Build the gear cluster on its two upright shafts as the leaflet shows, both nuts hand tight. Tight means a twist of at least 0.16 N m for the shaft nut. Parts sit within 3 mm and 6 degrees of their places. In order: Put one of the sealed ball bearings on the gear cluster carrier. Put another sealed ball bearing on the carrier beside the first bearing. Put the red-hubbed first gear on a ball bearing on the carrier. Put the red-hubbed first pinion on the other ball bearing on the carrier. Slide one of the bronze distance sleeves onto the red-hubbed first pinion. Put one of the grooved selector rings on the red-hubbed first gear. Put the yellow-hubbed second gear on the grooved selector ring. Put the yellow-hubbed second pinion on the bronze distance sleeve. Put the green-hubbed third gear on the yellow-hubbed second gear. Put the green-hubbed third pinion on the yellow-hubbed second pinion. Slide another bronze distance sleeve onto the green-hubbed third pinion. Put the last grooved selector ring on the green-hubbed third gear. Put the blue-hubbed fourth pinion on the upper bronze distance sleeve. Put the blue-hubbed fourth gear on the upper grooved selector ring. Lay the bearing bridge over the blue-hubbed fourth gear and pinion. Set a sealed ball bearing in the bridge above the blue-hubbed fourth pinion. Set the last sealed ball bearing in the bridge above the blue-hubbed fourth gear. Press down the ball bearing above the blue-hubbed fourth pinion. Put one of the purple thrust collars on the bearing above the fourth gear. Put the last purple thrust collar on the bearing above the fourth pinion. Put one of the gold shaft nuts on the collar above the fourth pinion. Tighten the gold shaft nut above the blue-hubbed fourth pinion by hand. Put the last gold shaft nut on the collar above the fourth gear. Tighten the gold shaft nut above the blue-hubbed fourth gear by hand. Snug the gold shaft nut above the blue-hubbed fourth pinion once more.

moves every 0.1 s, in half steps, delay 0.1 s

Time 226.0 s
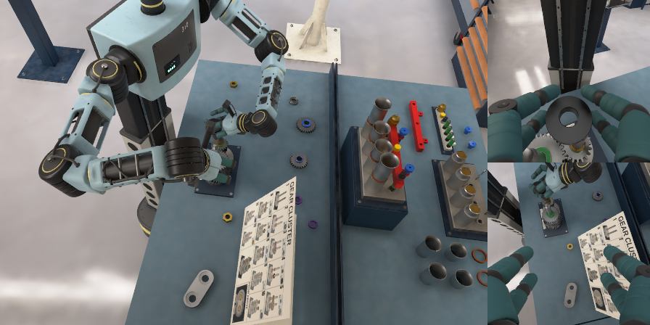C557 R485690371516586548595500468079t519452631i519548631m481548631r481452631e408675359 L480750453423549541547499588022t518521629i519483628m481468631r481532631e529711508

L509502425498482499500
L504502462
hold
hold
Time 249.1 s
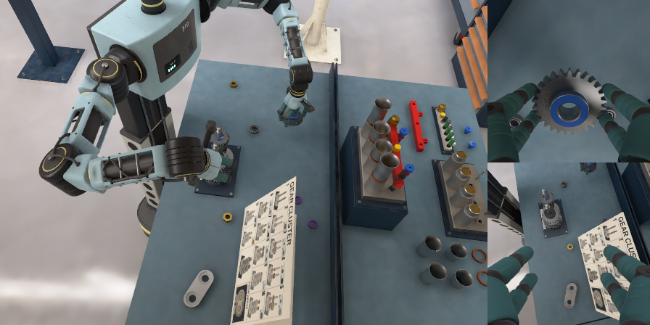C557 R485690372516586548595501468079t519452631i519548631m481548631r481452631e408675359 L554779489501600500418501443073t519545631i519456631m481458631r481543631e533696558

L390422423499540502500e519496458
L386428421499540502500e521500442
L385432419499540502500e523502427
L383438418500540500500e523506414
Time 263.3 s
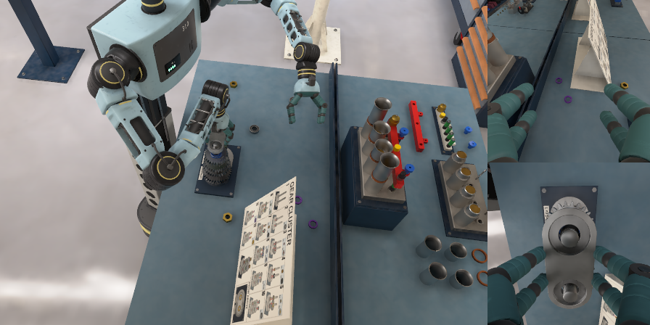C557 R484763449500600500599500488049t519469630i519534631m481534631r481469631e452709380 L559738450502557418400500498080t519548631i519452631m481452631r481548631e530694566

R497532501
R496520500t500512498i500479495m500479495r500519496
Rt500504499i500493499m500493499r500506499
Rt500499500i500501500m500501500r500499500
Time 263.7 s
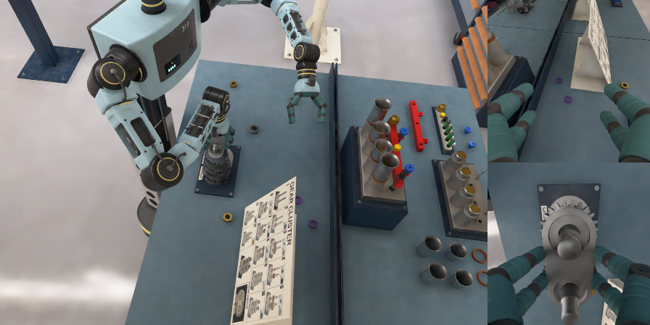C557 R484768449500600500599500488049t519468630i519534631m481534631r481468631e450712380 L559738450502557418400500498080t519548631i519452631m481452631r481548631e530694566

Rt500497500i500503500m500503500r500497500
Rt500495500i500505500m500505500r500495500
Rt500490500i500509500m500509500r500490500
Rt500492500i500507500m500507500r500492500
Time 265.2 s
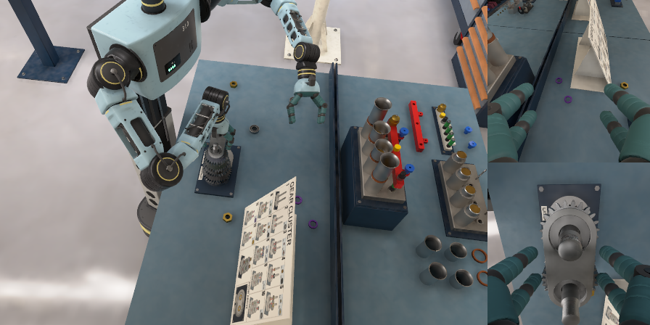C557 R484768449500600500599500488070t519457630i519543631m481543631r481458631e450712380 L559738451502557418400500498080t519548631i519452631m481452631r481548631e530694566

R501442492504506502500 L466554533528488501500t500487500i500512500m500513500r500488500
R505416483506514501500e502466477 L452574549539482502500t500487500i500512500m500513500r500488500
R512390464510526498500 L439590565544478504500t500488500i500512500m500512500r500488500
R518374445515536496500 L433594573548478506500t500495500i500511500m500506500r500489500e493500512
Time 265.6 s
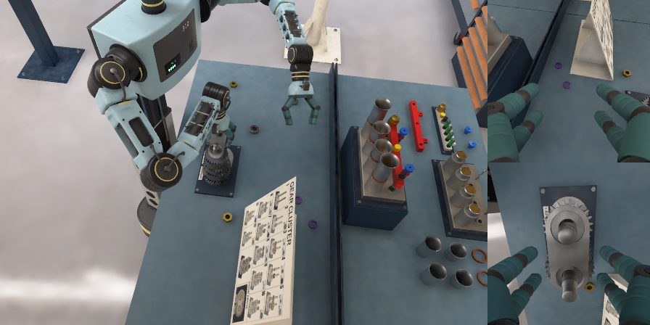C557 R484760447500600502599501484070t519457630i519543631m481543631r481458631e450709378 L555746456506568427400500492060t519537631i519461631m481462631r481539631e529693567

R523368427518544495500 L428594578547478508500t500495500i500505500m500505500r500495500
R529368414518546495500 L428592580546480509500t500497500i500505500m500505500r500496500
R533374405517548492500 L425592581543480510500t500495499i500506499m500507499r500494499
R536378400517548492500 L423592584543480512500t500498500i500502500m500503500r500498500
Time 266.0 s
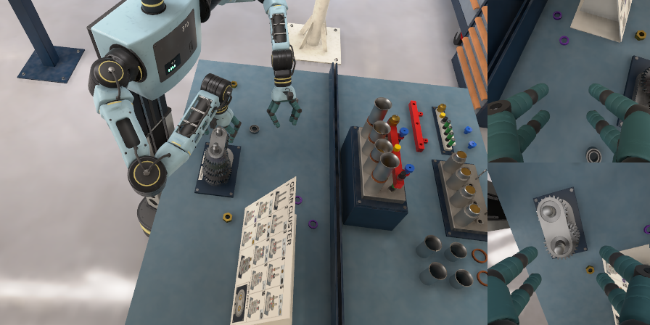C557 R488737436504599512592501461070t519457630i519543631m481543631r481458631e443700369 L543764470511586450402500478044t519530631i519470631m481469631r481530631e527694570

R537382396516546489500 L423592584544480513500t500494499i500509498m500508498r500491498
R539386393516546489500 L426592583546480516500t500501500i500499500m500499500r500501500
R541392387515548487500 L429592580545480518500t500502501m500498501
R543398383514550484500 L435588572543480517500i500496501
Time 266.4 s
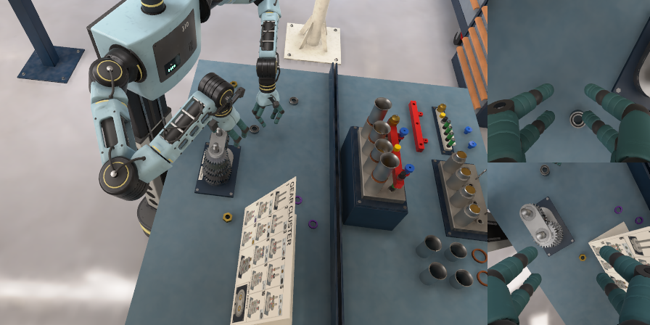C557 R495716418515597519577501437070t519457630i519543631m481543631r481458631e433691362 L530780485509596475406500466033t519525630i519476630m481475630r481524630e525698570

R545404378512552483500 L449570556535484515500
R546410376513556481500 L465550539526488511500e504522476
R545422373512560479500 L482526521515494506500
R543436379511562476500 L491510509
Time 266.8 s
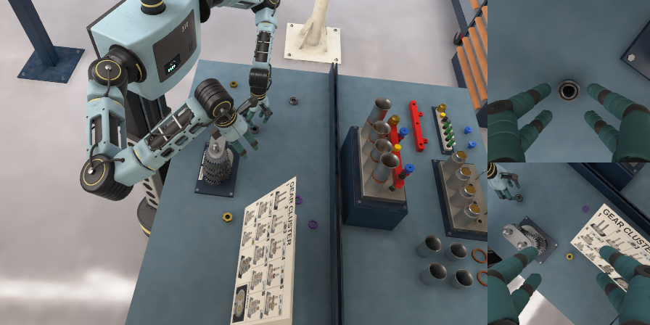C557 R504699397530593520554501416070t519457630i519543631m481543631r481458631e426684360 L521794496501600497410500457040t519528631i519472631m481472631r481528631e525704566

R535456402505554478500
R524472432504540482500
R513486462500524489500
hold
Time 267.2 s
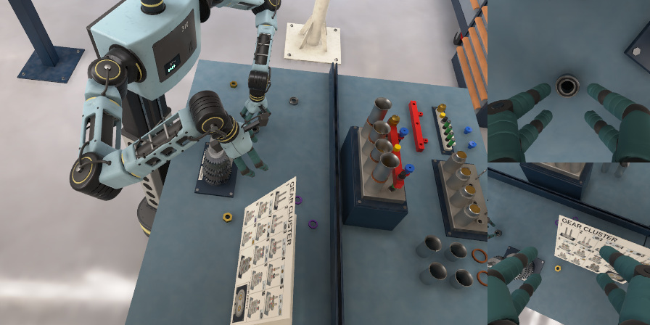C557 R511690379546588513525501403070t519457630i519543631m481543631r481458631e421682359 L520795497500600500410500456040t519528631i519472631m481472631r481528631e525705565

R502498496499504497500
R499498502
hold
hold
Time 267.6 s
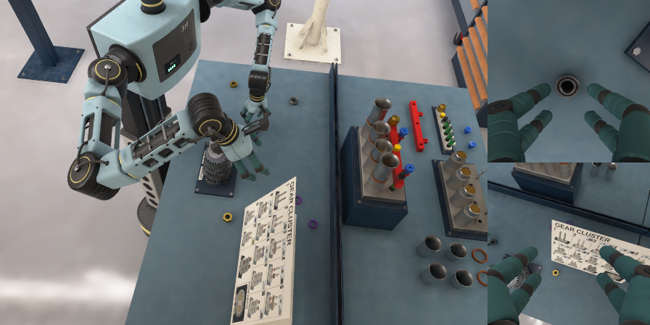C557 R512689377549586511520501402070t519457630i519543631m481543631r481458631e420682359 L520795497500600500410500456040t519528631i519472631m481472631r481528631e525705565

hold
hold
hold
R498498504
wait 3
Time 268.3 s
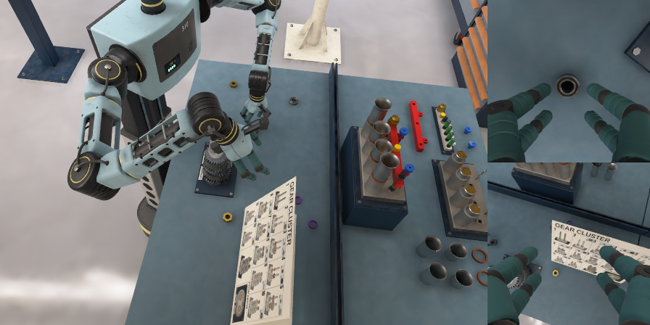C557 R512689377549586511520501402070t519457630i519543631m481543631r481458631e421682359 L520795497500600500410500456040t519528631i519472631m481472631r481528631e525705565

R497500501 L499510502
L499522502
L499544502502498501500
L500558504
L498560504
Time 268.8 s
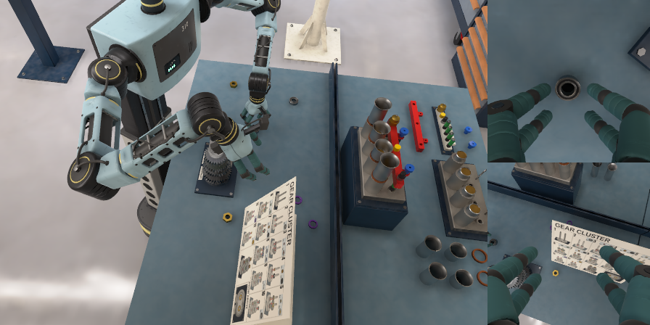C557 R512689377549586511520501402070t519457630i519543631m481543631r481458631e420682359 L520799498500600500411500455040t519528631i519472631m481472631r481528631e525706564

L500552504t500493500i500506500m500506500r500495500
L499536502t500497500i500502500m500503500r500498500
L499522502t500492498i500511497m500512497r500489498
L499510502t500494500i500505500m500506500r500496500
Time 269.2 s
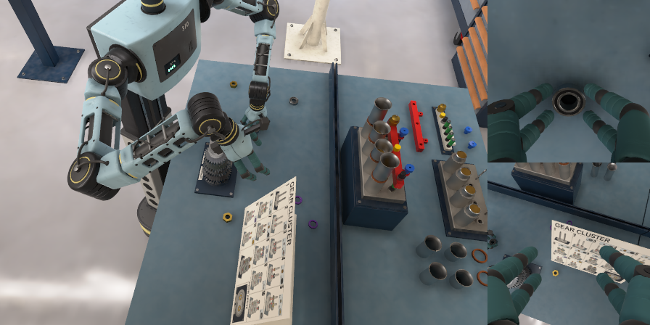C557 R512689377549586511520501402070t519457630i519543631m481543631r481458631e420682359 L520809498499600501411500455033t519524631i519475631m481475631r481525631e524711561

Lr500496500
Lt500501501i500502501m500497501r500503501
Lt500496498i500507498m500508497r500492498
Lt500489496i500517494m500519493r500482494
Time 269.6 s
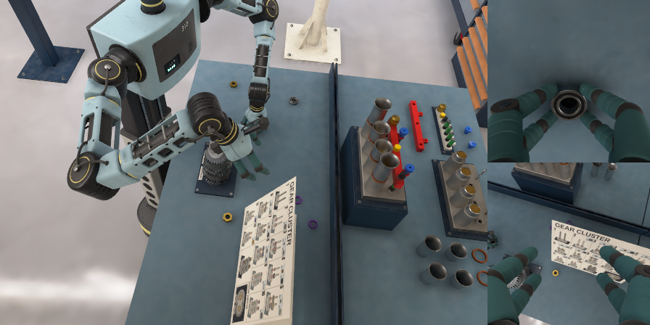C557 R512689377549586511520501402070t519457630i519543631m481543631r481458631e420682359 L520810498500600501411500455024t519520631i519480631m481479631r481522631e524712561

Lt500488496m500519493
Lm500516494
Lt499491496
hold
Li500514494
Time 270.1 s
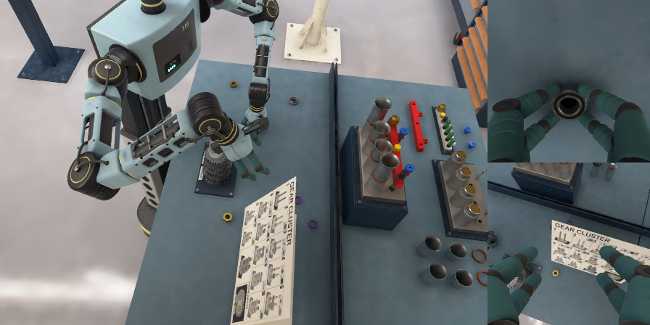C557 R512689377549586511520501402070t519457630i519543631m481543631r481458631e420682359 L521810498500600501411500455019t519518630i519482630m481482630r481519630e524712561

hold
L498498499
hold
hold
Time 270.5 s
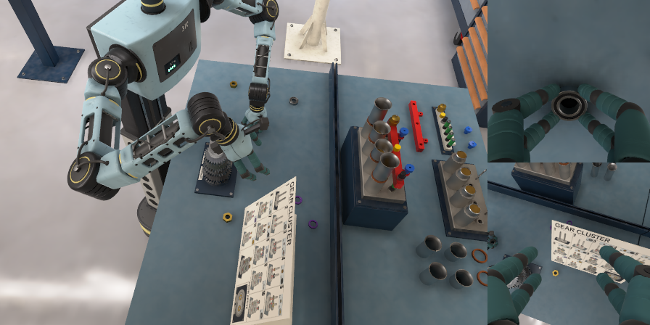C557 R512689377549586511520501402070t519457630i519543631m481543631r481458631e420682359 L520810498500600501411500455019t519518630i519483630m481482630r481519630e524712561

hold
L498488499
L500474496500504500500
L508446482500512500500
L516422463500520500500
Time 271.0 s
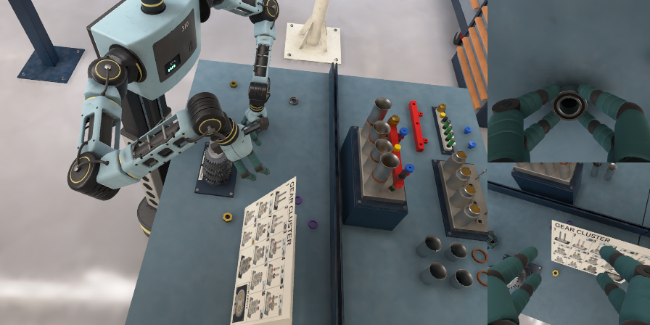C557 R512689377549586511520501402070t519457630i519543631m481543631r481458631e420682359 L520808497500600501411500455019t519518630i519483630m481482630r481519630e524711561

L520402439500534500500t499490496i500516493m500518492r500482493e533474475
L522390420500544500500t499488496i500519492m500521491r500480492e541474457
Re498494499 L513384407500552500500t500486495i500521490m500523489r500478490
L501380404500556500500
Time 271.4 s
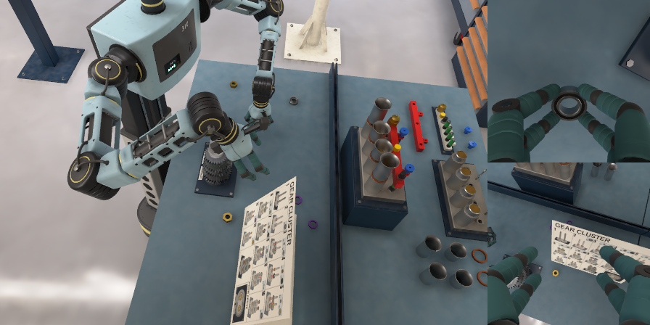C557 R512689377549586510520500402070t519457630i519543631m481543631r481458631e421682359 L524793488500600500404500472019t519518630i519483630m481482630r481519630e528707558

L483382405500560500500
L464384408500562500500m500522490
L444390414500566500500
L426398421500568500500
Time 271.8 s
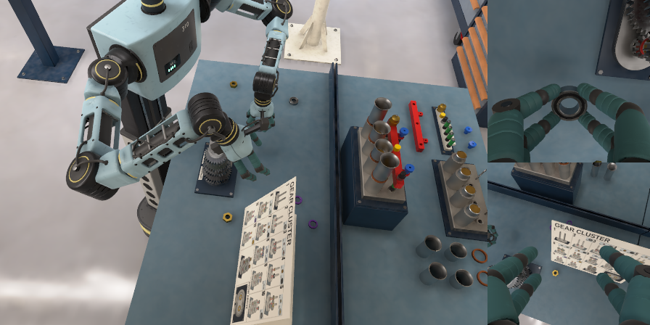C557 R512690377549586510520501402070t519457630i519543631m481543631r481458631e420681359 L522772471500600500400500508018t520517629i519483629m481483630r481519630e535703545

L403414433500572500500
L385430449499574502500e508488398
L373454470501574503500e500494406
L371476491502570501500
